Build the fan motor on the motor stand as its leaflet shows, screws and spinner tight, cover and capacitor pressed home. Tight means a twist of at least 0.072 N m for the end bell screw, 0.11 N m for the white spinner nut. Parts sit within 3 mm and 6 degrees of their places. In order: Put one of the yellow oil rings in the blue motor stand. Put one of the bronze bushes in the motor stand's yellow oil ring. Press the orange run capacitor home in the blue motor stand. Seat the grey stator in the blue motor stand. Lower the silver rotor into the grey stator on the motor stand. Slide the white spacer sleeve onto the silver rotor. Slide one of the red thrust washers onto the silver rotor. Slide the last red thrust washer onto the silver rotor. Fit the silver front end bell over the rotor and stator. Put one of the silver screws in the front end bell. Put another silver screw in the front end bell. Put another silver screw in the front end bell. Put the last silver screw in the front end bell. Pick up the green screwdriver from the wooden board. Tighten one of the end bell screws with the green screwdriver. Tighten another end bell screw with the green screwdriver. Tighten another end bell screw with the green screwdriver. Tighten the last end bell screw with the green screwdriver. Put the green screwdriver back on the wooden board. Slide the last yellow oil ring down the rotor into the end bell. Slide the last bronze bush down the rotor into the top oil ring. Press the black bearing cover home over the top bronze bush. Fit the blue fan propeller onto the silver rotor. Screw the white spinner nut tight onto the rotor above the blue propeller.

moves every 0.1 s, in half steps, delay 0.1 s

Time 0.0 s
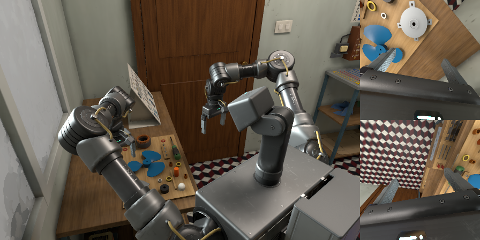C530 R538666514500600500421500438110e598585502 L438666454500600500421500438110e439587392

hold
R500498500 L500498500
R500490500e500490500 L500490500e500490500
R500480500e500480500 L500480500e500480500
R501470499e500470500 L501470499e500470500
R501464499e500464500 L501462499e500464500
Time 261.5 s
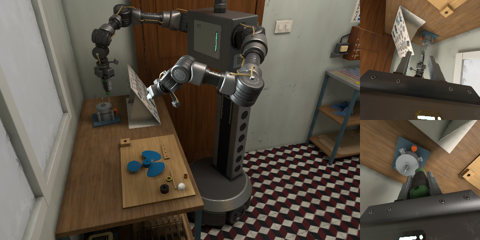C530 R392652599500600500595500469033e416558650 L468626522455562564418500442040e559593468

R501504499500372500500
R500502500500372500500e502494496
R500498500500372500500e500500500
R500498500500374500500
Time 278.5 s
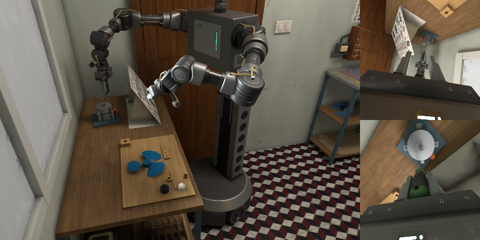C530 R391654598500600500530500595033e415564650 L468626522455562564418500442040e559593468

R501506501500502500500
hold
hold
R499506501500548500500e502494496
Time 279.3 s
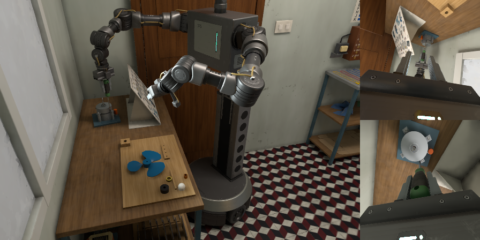C530 R391654598500600500566500575033e415565650 L468626522455562564418500442040e559594468

hold
R499506501500548500500e502494493
R499506501500586500500
R499506501500572500500
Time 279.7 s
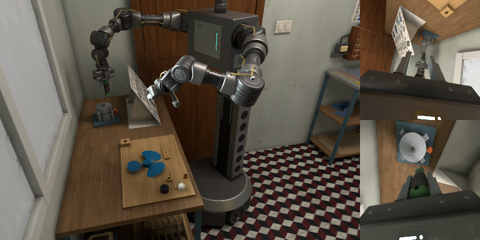C530 R390654598500600500585500553033e415564650 L468626522455562564418500442040e559594468

R499506501500532500500
hold
hold
R499506501500546500500e502490493
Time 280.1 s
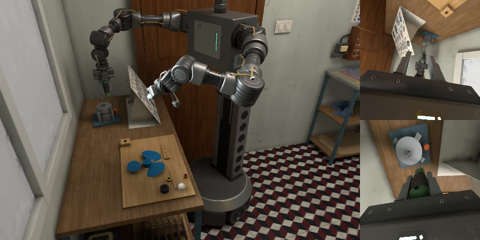C530 R390654598500600499591500540033e415565650 L468626522455562564418500442040e559594468

R499506501501586499500
R499506501501572499500
hold
R499506501500506500500
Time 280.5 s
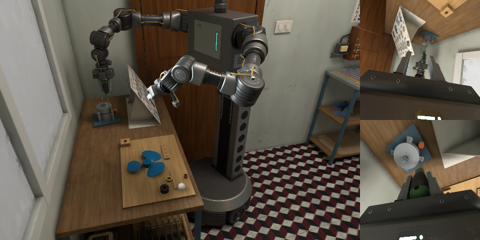C530 R390654598501600500600499500033e415564650 L468626522455562564418500442040e559594468

hold
hold
R499506501501546501500e502492496
R499506501500586500500
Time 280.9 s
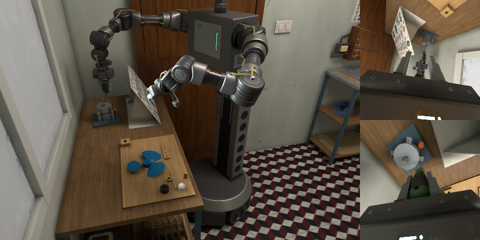C530 R390654598500600500600500490033e415564650 L468626522455562564418500442040e559594468

R500506503500572500500
R500506503500532500500
hold
hold
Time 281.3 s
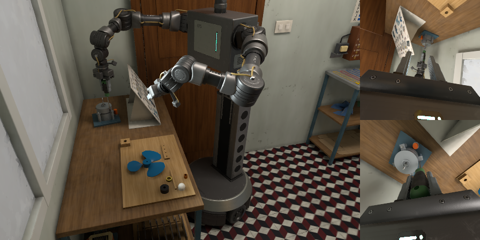C530 R390654598500600499591500459033e415565650 L468626522455562564418500442040e559594468

hold
R499506501501536499500e502492493
R499506501501568499500
R499506501501556499500
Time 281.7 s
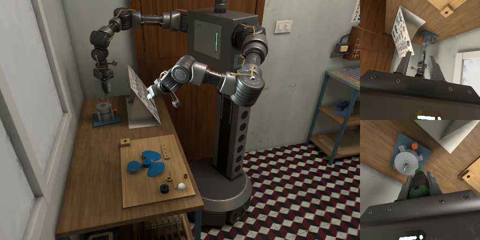C530 R390654598500600500580500440033e415564650 L468626522455562564418500442040e559594468

hold
hold
R501506501500502500500
hold
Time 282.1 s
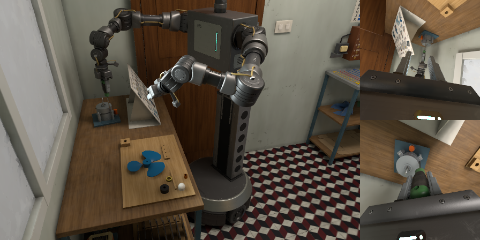C530 R390654598500600500573500432033e415564650 L468626522455562564418500442040e559594468

hold
hold
R499506501501546499500e500498497
R500506503501584499500e500498500
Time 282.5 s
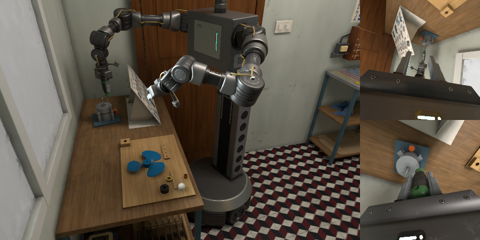C530 R390654598500600500566500425033e415564650 L468626522455562564418500442040e559594468

R500506503500572500500
R500506503500530500500
hold
hold
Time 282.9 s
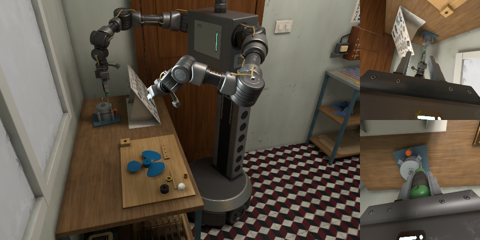C530 R390654598500600499540499408033e415564650 L468626522455562564418500442040e559594468

hold
R500494500501450501500
R499484499501402501500
R499486496500374500500e506464486
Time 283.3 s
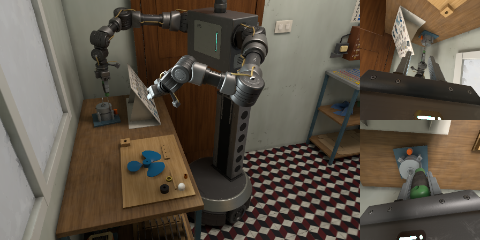C530 R390652598500600500574500433033e415562650 L468626522455562564418500442040e559594468

R501496499501372499500
R501502499500370500500
R501502499500372500500
R500500500500372500500e502492496
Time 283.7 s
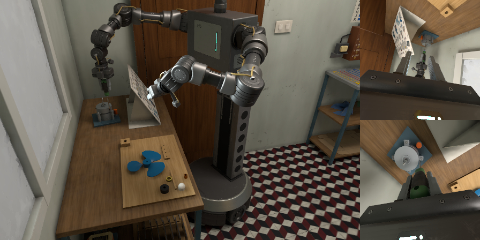C530 R390652598500600500600500505033e416557647 L468626522455562564418500442040e559594468

R501500499500372500500e500500500
R503500500500374500500
R503500500500374500500e500500500
R503496500500372500500e498504504
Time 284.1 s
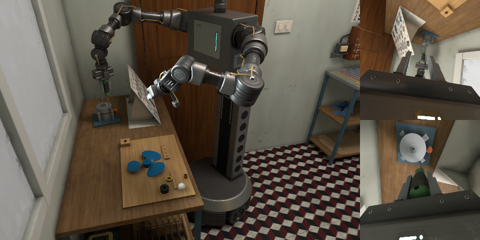C530 R390652598500600500559500581033e416557647 L468626522455562564418500442040e559594468

R503498500500370500500
R501500501499370499500e500498503
R501502501499372499500e498506504
R501504501499374501500
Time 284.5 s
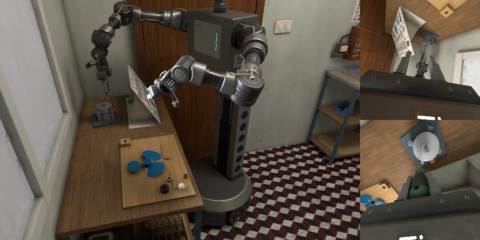C530 R391653598501600500463500593033e416557648 L468626522455562564418500442040e559594468

R501508501499386501500e498506504
R501508501500454500500e497516503
R500508500500528500500
R499506499500572500500
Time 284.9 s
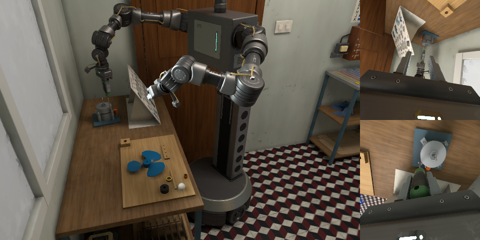C530 R391654598500600500441500581033e416559648 L468626522455562564418500442040e559594468

R499506499500582500500
R497506500500584500500e499512501
R499502501500576500500
R501498501500550500500
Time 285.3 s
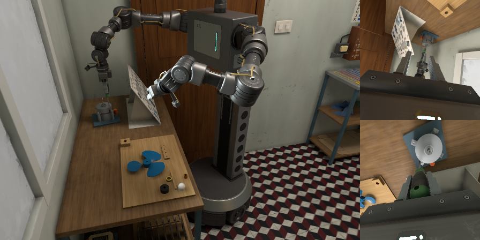C530 R390655598500600500493500600033e415562649 L467626522455562564418500442040e559594468

hold
R501498501501502499500
hold
hold
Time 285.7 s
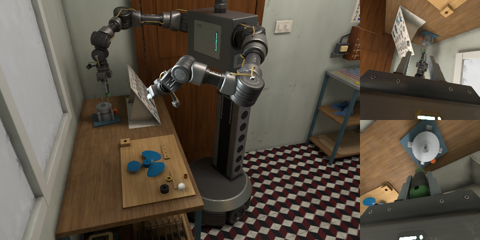C530 R390654598500600500501500600033e415563649 L468626522455562564418500442040e559594468

hold
hold
hold
R503500503
hold
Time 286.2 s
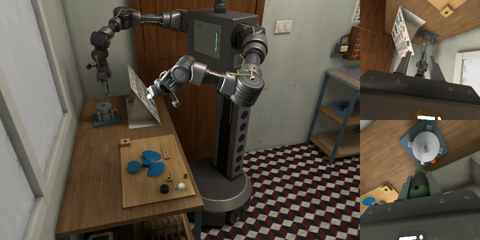C530 R390654598500600500501500600033e415563649 L468626522455562564418500442040e559594468

hold
hold
R501502501501548499500
R501504501501586499500
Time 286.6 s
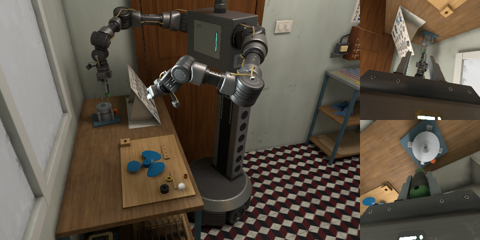C530 R390654598500600499511501599033e415563650 L468626522455562564418500442040e559594468

R501504501501570499500
R501502501501530499500
hold
hold
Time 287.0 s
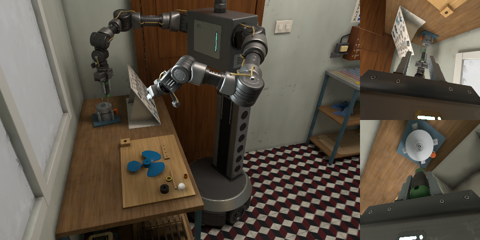C530 R390655598500600499542501591033e415566650 L468626522455562564418500442040e559594468

hold
R503490503e502486496
R503482503e503476492
R503478503e503474494
R504482502503500500500e503478497
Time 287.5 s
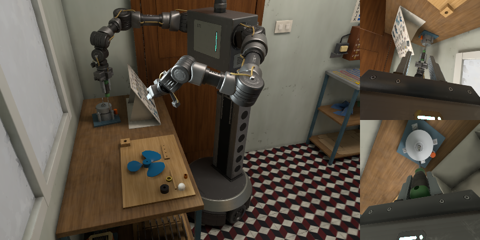C530 R391653598500600500542500591033e415562650 L468626522455562564418500442040e559594468

R506486503
R507494505
R508498506
R510500508
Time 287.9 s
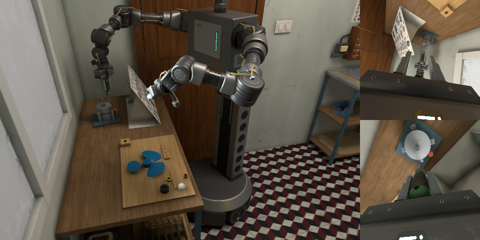C530 R392651599500600501542499591033e415561651 L468626522455562564418500442040e559593468

hold
hold
hold
hold
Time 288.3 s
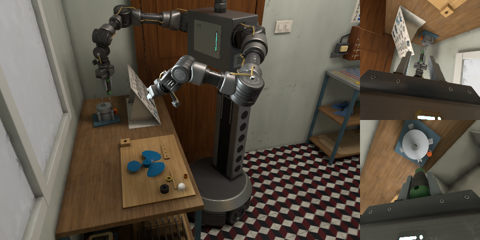C530 R393651600500600501542499591033e415561652 L468626522455562564418500442040e559593468

hold
hold
R500500500
hold
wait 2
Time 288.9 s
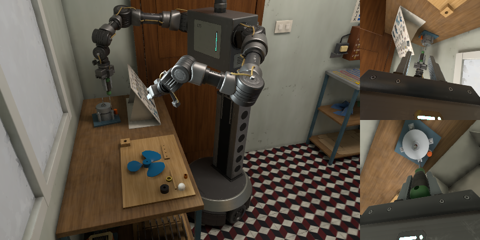C530 R393651599500600501542499591033e415561651 L468626522455562564418500442040e559593468

R501500499
R504502499
R503504500
R501506499
R500506500
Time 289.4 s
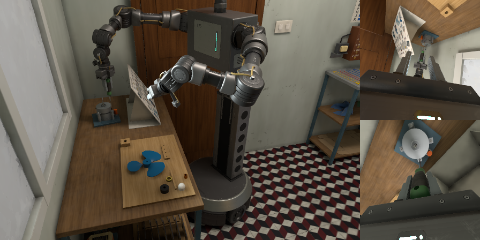C530 R393652599500600501542499591033e415561651 L468626522455562564418500442040e559593468

R500506500499508501500
R500508500499546501500
R499510499500582500500e500504497
R497510500500568500500e500502497
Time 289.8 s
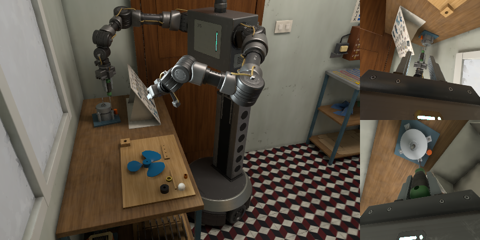C530 R393653599500600500566500575033e415562651 L468626522455562564418500442040e559593468

R497510500500530500500
hold
hold
hold
R497504503
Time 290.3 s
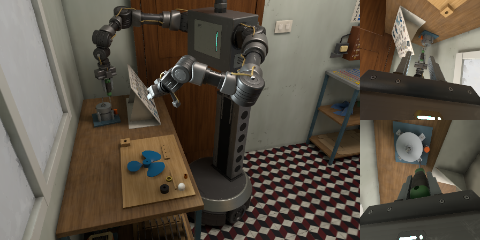C530 R393653599500600500575500566033e415562651 L468626522455562564418500442040e559593468

R496500504
hold
R496504501500508500500
R499506499500546500500
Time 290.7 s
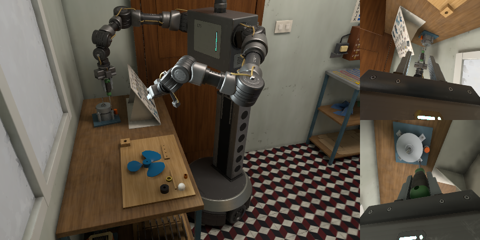C530 R392653599500600500575500566033e415562651 L467626522455562564418500442040e559593468

R499508499499582501500e500502497
R499506499499568501500e501492499
hold
hold
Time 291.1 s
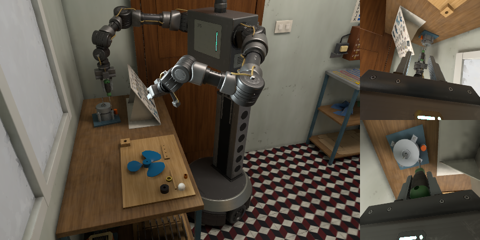C530 R392653599500600500595500531033e415562651 L468626522455562564418500442040e559594468

hold
hold
R499506499499524501500
R499506499499546501500
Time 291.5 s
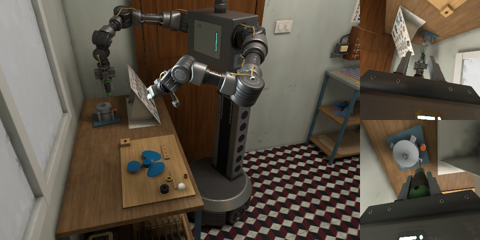C530 R392653599500600500596500529033e415562651 L468626522455562564418500442040e559594468

R497506500499538501500
R497506500499516499500
hold
hold
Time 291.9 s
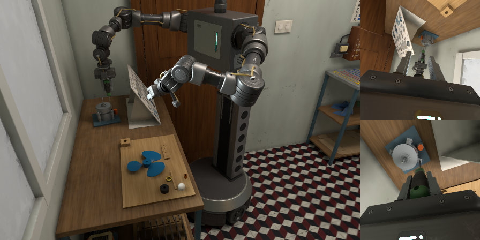C530 R392653599501600500600499509033e415563651 L468626522455562564418500442040e559594468

hold
R500498500499500501500
R500488500
R500478500
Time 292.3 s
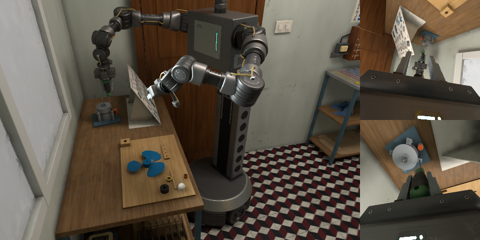C530 R392653599501600500600499509033e415563652 L467626522455562564418500442040e559594468

R501468499500494500500e503472500
R504466499500454500500e504466499
R506470500500412500500e506462497
R501478504500388500500e507462499
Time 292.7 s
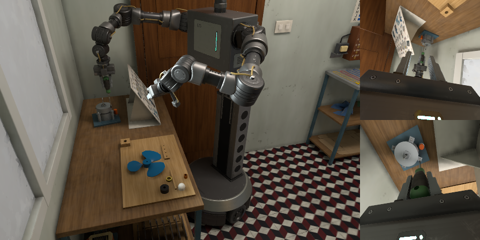C530 R393646599500600500588500547033e416557652 L468626522455562564418500442040e559593468

R497482508500386500500
R495484515500386500500
R495486521500384500500
R493490528500384500500e500488521
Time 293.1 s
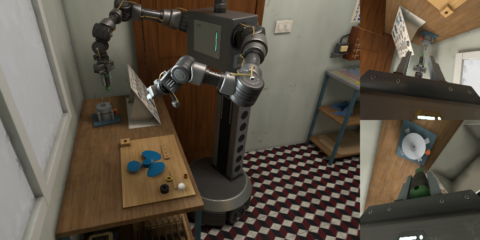C530 R392644602500600500537500593033e417550653 L468626522455562564418500442040e559594468

R490496531500382500500e499496528
R487500533500382500500e497502530
R486500535500384500500e499500531
R486498535500384500500e497506532
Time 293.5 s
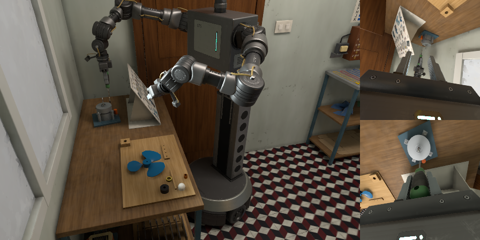C530 R389644608500600500457500590033e416550658 L468626522455562564418500442040e559594468

R486498535500384500500
R487502533500382500500e499504528
R487508531500384500500e499504523
R489514526500382500500e498512521
